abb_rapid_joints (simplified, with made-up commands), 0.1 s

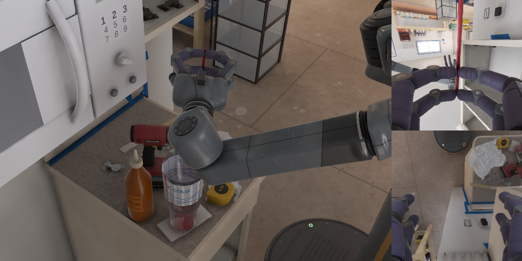R joints 129 14 -113 63 -51 98 134, 615 34 616, 0 0 -100, 0 100 0, 151, tips 22 -87 176, 22 87 176, -22 87 176, -22 -87 176. L joints 62 131 -94 111 13 81 -32, 387 485 538, 53 -85 -1, 85 53 5, 0, tips 22 11 155, 22 -9 154, -22 -10 155, -22 10 156. Torso joints 896. Camera -92 1188 1105, 42 -60 -68, -80 -59 2
T_ROB_R: MoveAbsJ [129.5,13.6,-113.0,63.2,-50.8,97.6,134.3], v10, fine, tool0;
T_ROB_R: g_MoveTo 151.3;
T_ROB_R: Set_thumb [22.1,-87.4,176.0];
T_ROB_R: Set_index [22.1,87.2,176.1];
T_ROB_R: Set_middle [-22.1,87.2,176.1];
T_ROB_R: Set_ring [-22.1,-87.2,176.1];
T_ROB_L: MoveAbsJ [62.5,130.7,-93.6,111.2,12.8,81.4,-32.0], v10, fine, tool0;
T_ROB_L: g_MoveTo 0.4;
T_ROB_L: Set_thumb [21.7,10.6,155.5];
T_ROB_L: Set_index [22.1,-9.1,154.1];
T_ROB_L: Set_middle [-22.1,-9.8,155.2];
T_ROB_L: Set_ring [-22.1,10.2,156.1];
Set_torso [895.7];

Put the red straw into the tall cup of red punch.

T_ROB_L: MoveAbsJ [61.7,128.4,-94.0,105.0,14.0,84.3,-30.6], v300, fine, tool0;
T_ROB_L: g_MoveTo 0.0;
T_ROB_L: Set_thumb [21.7,9.5,155.1];
T_ROB_L: Set_index [22.1,-5.5,152.0];
T_ROB_L: Set_middle [-22.1,-6.1,152.9];
T_ROB_L: Set_ring [-22.1,4.7,153.2];
